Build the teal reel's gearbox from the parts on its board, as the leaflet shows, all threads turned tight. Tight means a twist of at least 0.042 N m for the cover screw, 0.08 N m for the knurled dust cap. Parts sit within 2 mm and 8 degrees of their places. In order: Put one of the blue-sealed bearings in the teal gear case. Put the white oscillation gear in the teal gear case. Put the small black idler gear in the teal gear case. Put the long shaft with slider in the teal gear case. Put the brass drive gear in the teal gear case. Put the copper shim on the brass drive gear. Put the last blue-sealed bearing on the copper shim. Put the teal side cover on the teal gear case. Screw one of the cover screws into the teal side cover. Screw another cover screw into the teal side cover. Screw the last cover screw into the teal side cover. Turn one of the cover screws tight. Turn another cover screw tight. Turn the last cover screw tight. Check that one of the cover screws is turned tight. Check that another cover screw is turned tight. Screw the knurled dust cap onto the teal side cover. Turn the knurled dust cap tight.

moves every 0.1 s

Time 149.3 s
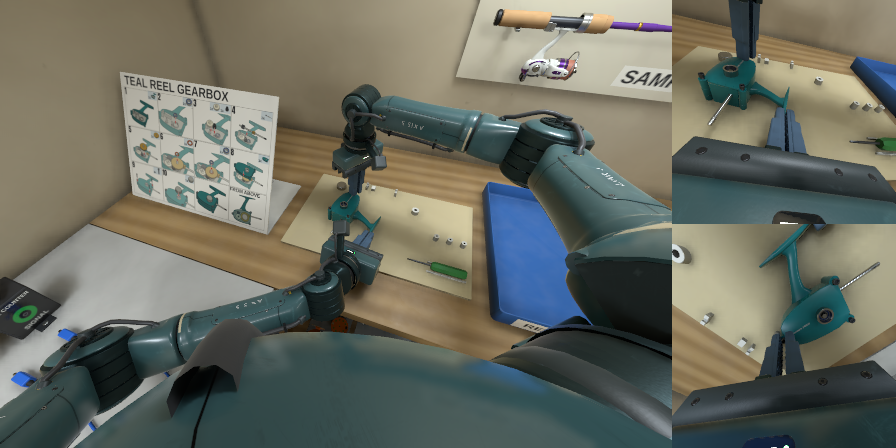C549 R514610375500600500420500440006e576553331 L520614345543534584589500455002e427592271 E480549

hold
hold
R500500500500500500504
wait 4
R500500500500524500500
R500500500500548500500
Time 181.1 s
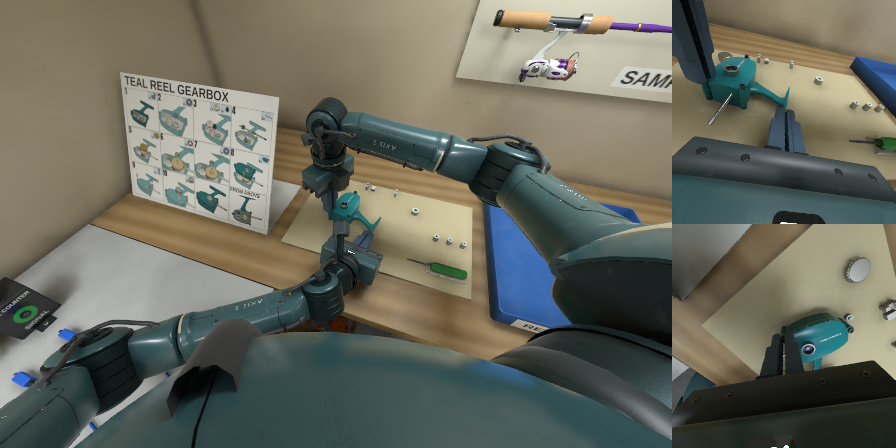C549 R498610360500600500576500565005e567562330 L520615345543534584589500455002e427592271 E480549

R500501500500559500500
R500501500500560500500
R500501499500560500500
R500501499500559500500
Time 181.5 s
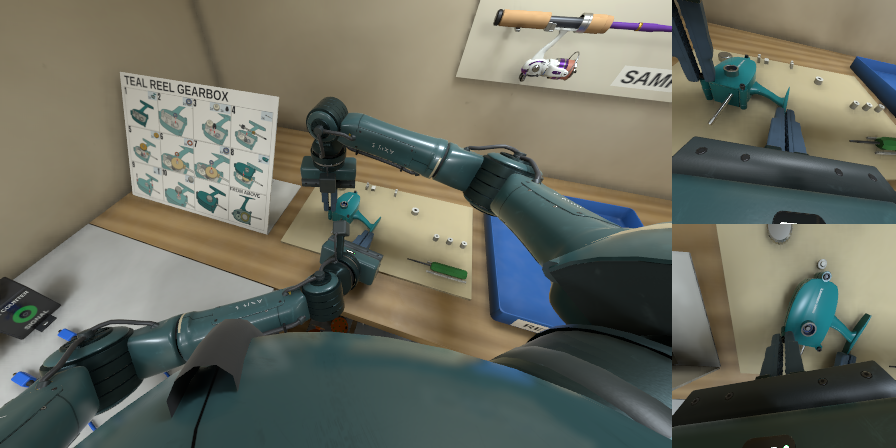C549 R498610360500600500598500483005e566566329 L520614345543534584589500455002e427592271 E480549

R500501499500559500500
R500501500500559500500
R500501500500559500500e498504498
R500501500500560500500
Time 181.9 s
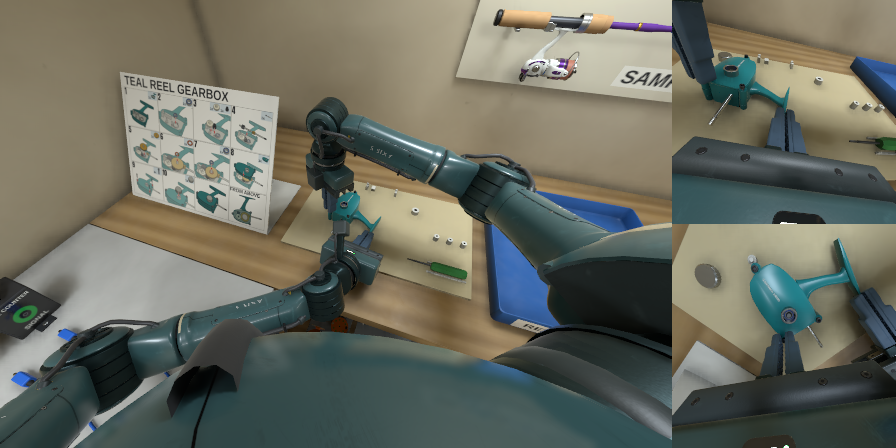C549 R499610360500600500550500413005e565569328 L520614345543534584589500455002e427592271 E480549

R500501500500556500510
R500501500500535500507
R499501500500513500500
hold
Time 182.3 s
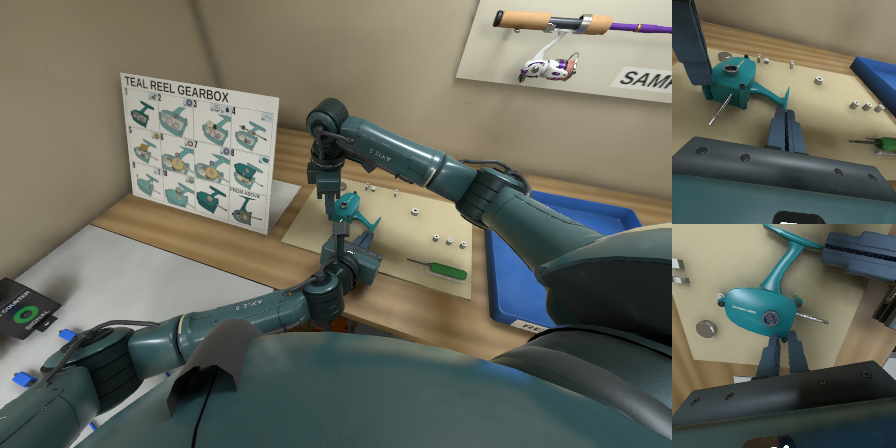C549 R499611360500600500498500400012e564571327 L520615345543534584589500455002e427592271 E480549

R499501500
hold
hold
R499501500500475500500
R500501500500451500500
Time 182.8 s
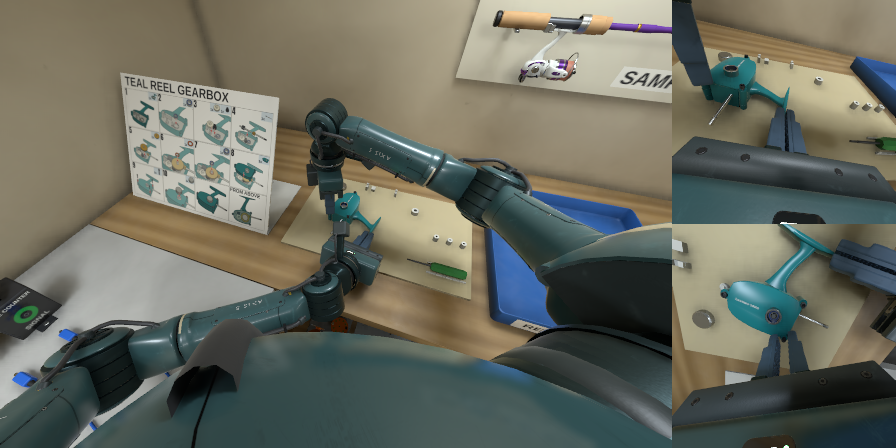C549 R498611360500600500522500402012e564571328 L520615345543534584589500455002e427592271 E480549

R500501500500442500500
R501501501500442500500
R501501501500441500500
R501501501500441500500
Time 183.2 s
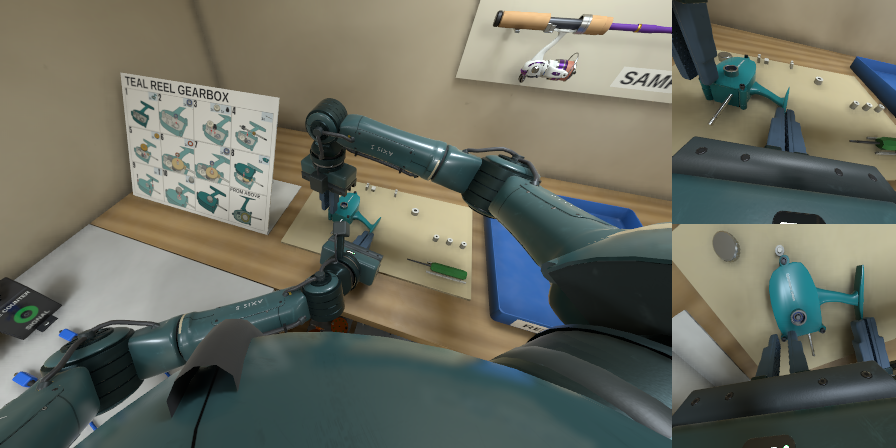C548 R498611360500600500588500453012e566567329 L520615345543534584589500455002e427592271 E480549

R501501501500442500500
R501501501500442500500
R501501501500442500500
R500501501500442500500
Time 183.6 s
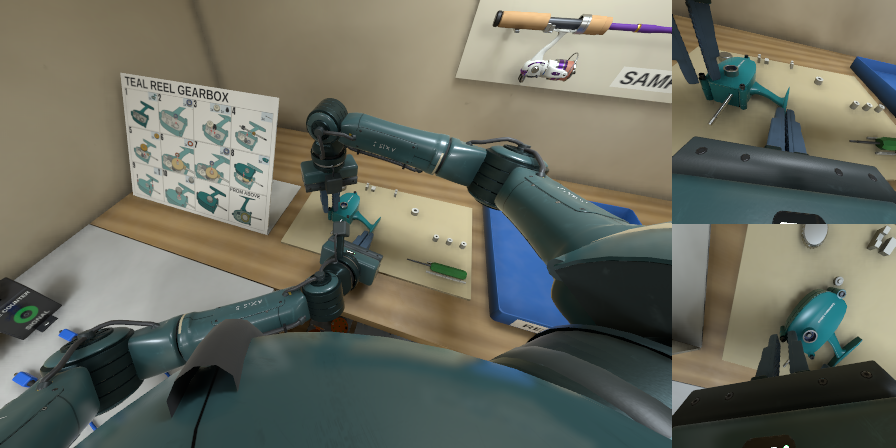C548 R499611360500600499593500536013e567563330 L520615345543534584589500455002e427592271 E480549

R499501501500442500500
R499501500500442500500
R499501500500441501500
R499501500500441501500
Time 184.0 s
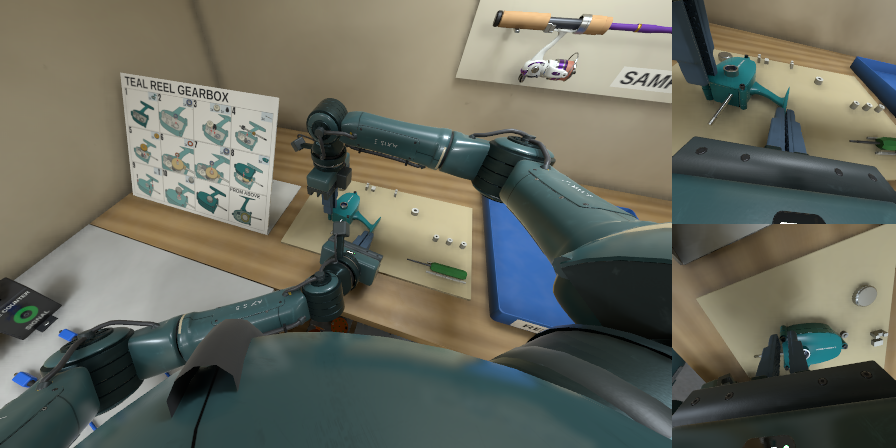C549 R499611360500600500533500594012e568560331 L520615345543534584589500455002e427592271 E480549

R499501500500442500500
R500501501500442500500
R501501501500442500500
R501501501500442500500
